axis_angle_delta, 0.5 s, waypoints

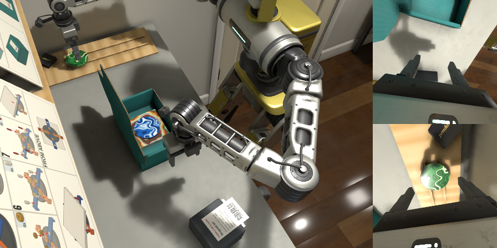R 554 -447 85, 0 0 -100, 5 -100 0, 110. L 388 207 152, 1 0 -100, -100 -5 -1, 70. Base. Camera 606 642 1037, -26 -50 -83, -90 43 2

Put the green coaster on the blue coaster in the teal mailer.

right position: 0.2 0.0 -4.6
left position: 0.0 0.0 0.0
base: 0.0 0.0 0.0
